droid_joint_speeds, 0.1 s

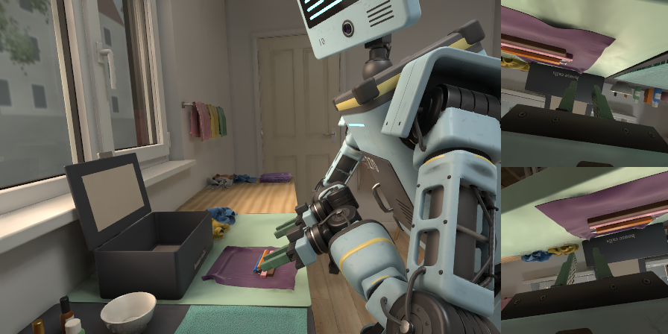R joints 52 26 -86 133 -37 -107 80, 373 -87 65, 88 -9 -46, 10 100 0, 32. L joints 45 39 -74 137 -32 -83 73, 396 113 62, 88 -11 -46, 12 99 0, 29. Torso joints 409. Base. Camera 334 792 389, 13 -98 -14, -99 -13 -5

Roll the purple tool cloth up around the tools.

[0.00, 0.00, 0.01, -0.01, 0.02, 0.01, 0.00, 0.71, 0.01, 0.00, 0.01, -0.01, 0.02, 0.01, 0.00, 0.74, 0.000, -0.148, 0.000, -0.01]
